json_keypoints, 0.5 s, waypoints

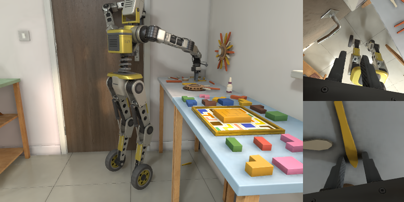R 576 -254 842, 0 0 -100, -65 -76 0, 32. L 320 210 1300, 0 0 -100, 0 -100 0, 28. Base. Camera -1053 -1295 1145, 69 68 -26, 70 -71 0
{"right": {"points": [576.0, -254.1, 962.4, 593.0, -233.8, 842.6, 559.3, -273.3, 842.3]}, "left": {"points": [320.1, 210.3, 1420.1, 320.1, 186.3, 1300.1, 320.1, 234.5, 1300.2]}, "base": [0.0, 0.0, 0.000]}

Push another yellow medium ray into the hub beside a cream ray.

{"right": {"points": [576.4, -253.8, 962.6, 587.2, -240.4, 842.6, 565.2, -266.3, 842.6]}, "left": {"points": [320.0, 209.6, 1420.1, 320.1, 185.5, 1300.1, 320.1, 233.7, 1300.1]}, "base": [-0.3, 0.2, -0.001]}
